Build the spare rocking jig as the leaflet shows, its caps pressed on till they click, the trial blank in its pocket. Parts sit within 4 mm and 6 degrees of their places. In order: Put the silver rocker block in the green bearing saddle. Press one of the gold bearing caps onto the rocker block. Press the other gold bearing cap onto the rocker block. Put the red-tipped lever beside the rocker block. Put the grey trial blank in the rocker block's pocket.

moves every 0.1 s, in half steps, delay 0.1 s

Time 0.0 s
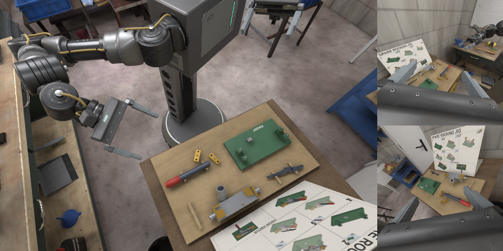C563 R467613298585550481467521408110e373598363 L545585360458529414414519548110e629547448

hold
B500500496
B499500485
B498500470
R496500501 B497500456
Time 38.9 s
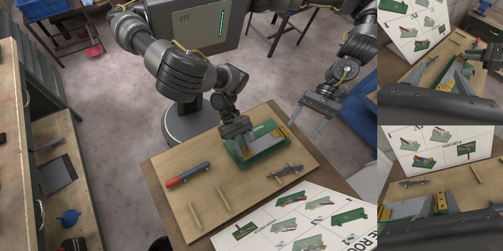C563 R543662304539558428412500453028e489575322 L588646316452557433419501559070e653597415

R456476495504474501500e381488441
R452492479502466500500
R447502474502464500500
R444500475502464500500
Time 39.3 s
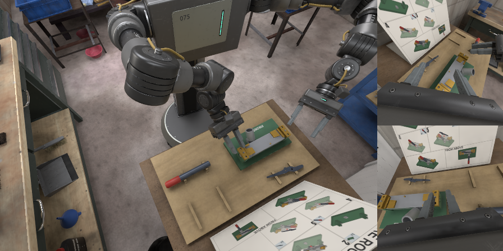C563 R534658302551560437422500437028e460576309 L588646316452557433419501559070e653597415

R444498477502462500500
R444498477500460500500
R437498472500454500518
R426498467502446500500
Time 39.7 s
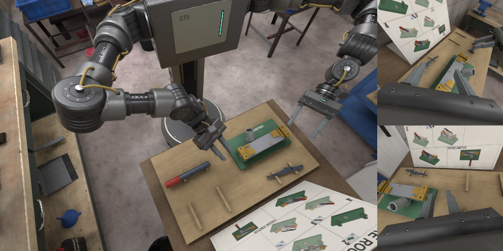C563 R523658298564561453441500420028e420589306 L587646316452557433419501559070e653597415

R414498464502440500500e343526549
R408498464500438500500e376510551
R404500463500436500500e408502545
R402504463500436502500e440498532
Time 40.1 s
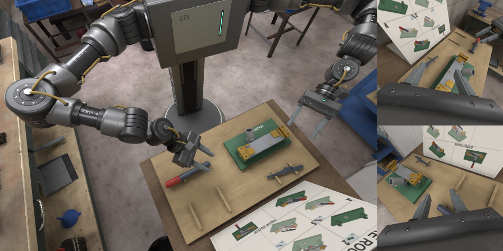C563 R506658290576562482477500403046e394592315 L587646316452557433419501559070e653597415

R402506463501438502500e473492516
R402512463501438502500e504486499
R406522466501440502500
R411538467499444504500
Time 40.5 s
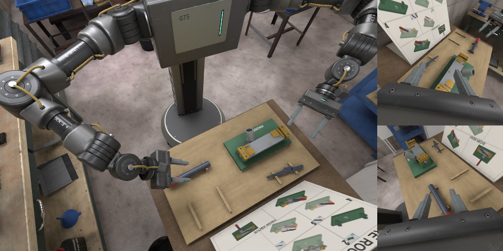C563 R486659283576563516521500402046e392590316 L587646316452557433419501559070e653597415

R434550475499456504500e553516470
R468550488500474502500e543528478
R494540500e522520487
R501522502e510508494
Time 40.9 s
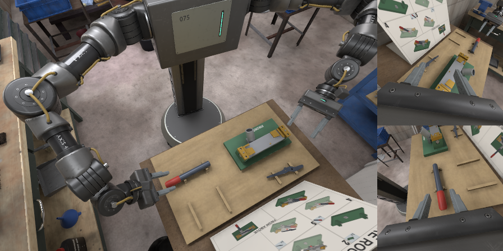C563 R476668279569564535545500411046e400593312 L587646316452557433419501559070e653598415

hold
hold
hold
R509516506
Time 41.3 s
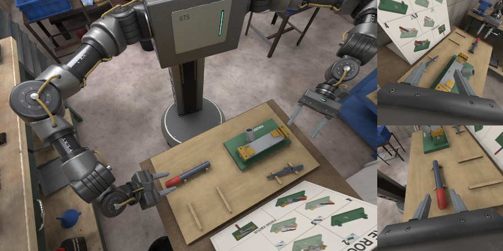C563 R476670279568564535545500411046e400593312 L587646316452557433419501559070e653597415

R515532512
R521544516500498500500
R520542511
R516538508
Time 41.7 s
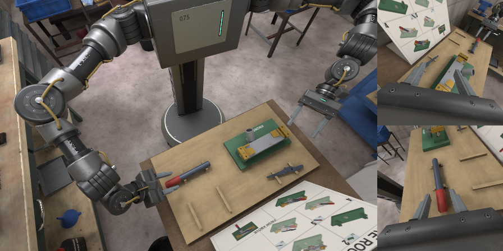C563 R479676281568564535546500411046e403598310 L587646316452557433419501559070e653597415

R511526507
hold
R501504502
R500500500
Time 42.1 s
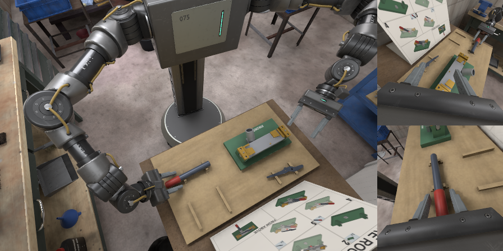C563 R481681282568564535546500411046e403600310 L587646316452557433419501559070e653597415

R500500500500500500460
R500500500500500500460
R498500500500500500460
R498500500500500500462
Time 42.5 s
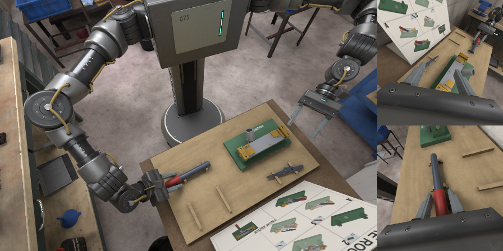C563 R481681282568564535546500411026e404600310 L587646316452557433419501559070e653597415

hold
R500500500
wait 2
R500480500
R500456500
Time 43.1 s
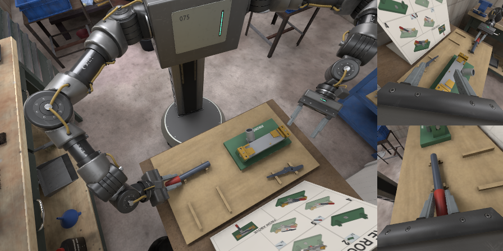C563 R481680282568565535546500411025e403600310 L587646316452557433419501559070e653597415

R500424500
R501402502
R505388505502504499500
R510388511508508502500
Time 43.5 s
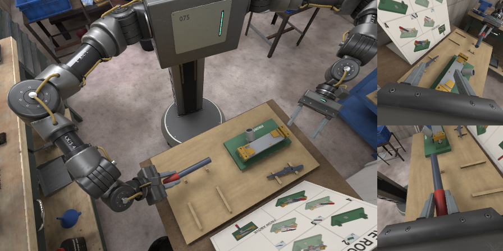C563 R481663283568565534545500411025e399590312 L587646316452557433419501559070e653597415

R521390524515518506500
R534400538524530510500
R544426553531540514500
R551446558535544515500
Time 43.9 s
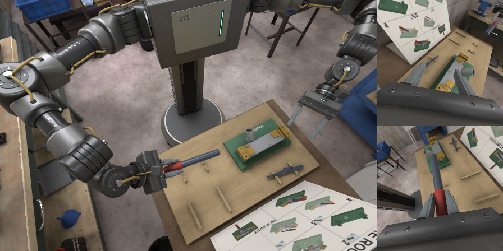C563 R487643289569565530526517405025e393583317 L587646316452557433419501559070e653597415

R553466561537548516500
R553478559538548514500e491502504
R553486561538548512500e500504500
R553488561538548512500e507502496
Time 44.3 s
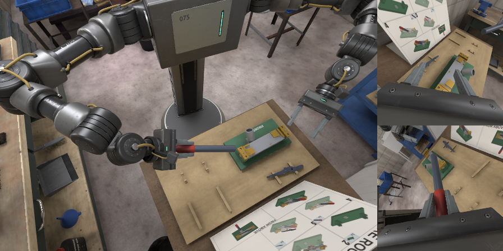C563 R498638302571566523490542410025e392583317 L587646316452557433419501559070e653597415

R553492561538548512500e513502491
R553490561539548510500e519498488
R553490561539548508500e528496487
R553490561539550508500e535490484
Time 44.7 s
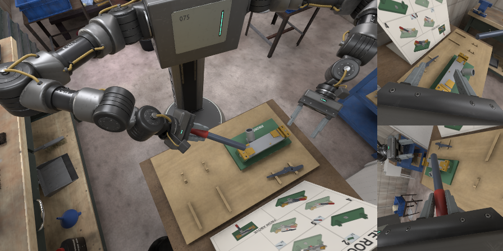C563 R508637314572567516458561432025e396582315 L587646316452557433419501559070e653597415

R553490561539550508500e542484482
R551490560540548506500
R553490561540548506500
R551490558538548506500
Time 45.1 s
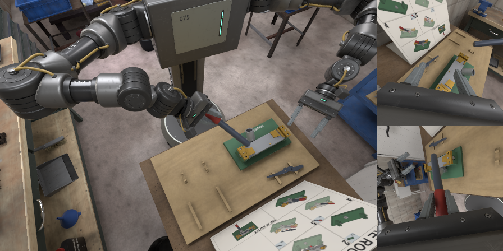C563 R519635326572568509437571470025e407579311 L587646316452557433419501559070e653597415

R551490560538548504500
R552490563539550502500e589458490
R552490563539550502500e600448497
R551492560539548502500e606444506
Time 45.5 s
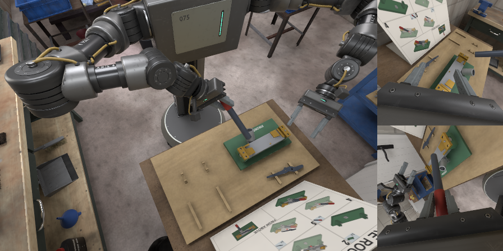C563 R530634339572569502431572513025e426570309 L587646316452557433419501559070e653597415

R550494554537548501500e610446514
R548500547535546501500e609452519
R542508529527536499500
R531518510517522498500
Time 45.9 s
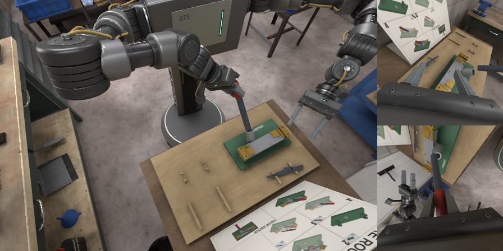C563 R539634348571570496440564549025e446561312 L588646316452557433419501559070e653597415

R515514500509510498500
hold
hold
hold
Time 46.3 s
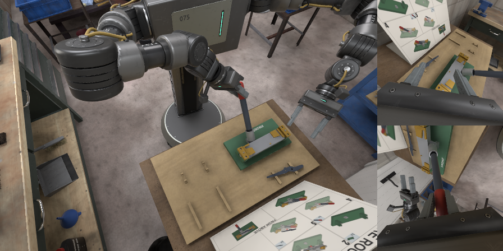C563 R541636348572570496443562554025e449563312 L587646316452557433419501559070e653597415

hold
hold
R499498498
R499500496
